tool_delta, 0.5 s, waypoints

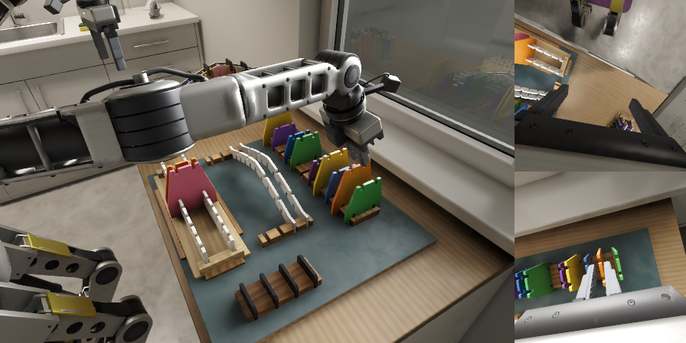R 187 374 516, 36 91 18, 46 0 -89, 16. L -371 234 774, 0 100 0, -64 0 77, 110. Base. Camera 528, -3 61 79, 100 5 0

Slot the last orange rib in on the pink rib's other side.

R485499532500501500500 B500500500
